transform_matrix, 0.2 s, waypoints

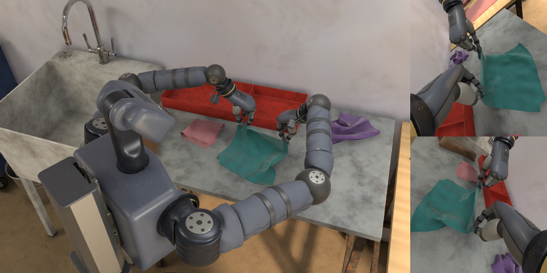R 625 6 107, 0 -1 -100, -1 100 -1, 0, tips 16 41 123, 19 54 124, 6 45 63, -10 43 56, -22 42 51. L 571 160 106, 0 0 -100, -61 79 0, 0, tips 16 -39 123, 17 -54 124, 7 -45 63, -10 -43 56, -22 -42 51. Base. Camera -229 -694 1141, 43 59 -68, 77 -63 -6
right matrix: -1.000 -0.013 0.001 0.625 -0.013 1.000 -0.011 0.006 -0.001 -0.011 -1.000 0.107; gripper: 0.000; thumb: 0.016 0.041 0.123; index: 0.019 0.054 0.124; middle: 0.006 0.045 0.063; ring: -0.010 0.043 0.056; little: -0.022 0.042 0.051
left matrix: -0.789 -0.614 -0.001 0.571 -0.614 0.789 0.002 0.160 0.000 0.002 -1.000 0.106; gripper: 0.000; thumb: 0.016 -0.039 0.123; index: 0.017 -0.054 0.124; middle: 0.007 -0.045 0.063; ring: -0.010 -0.043 0.056; little: -0.022 -0.042 0.051
base: 0.000 0.000 0.000

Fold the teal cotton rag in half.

right matrix: -1.000 -0.019 -0.001 0.636 -0.019 1.000 -0.016 0.010 0.001 -0.016 -1.000 0.093; thumb: 0.018 0.056 0.117; index: 0.019 0.039 0.118; little: -0.021 0.042 0.051
left matrix: -0.791 -0.612 0.002 0.580 -0.612 0.791 0.003 0.165 -0.003 0.001 -1.000 0.092; thumb: 0.017 -0.054 0.117; index: 0.020 -0.039 0.118; ring: -0.010 -0.042 0.056; little: -0.021 -0.041 0.051
base: 0.000 0.000 -0.001
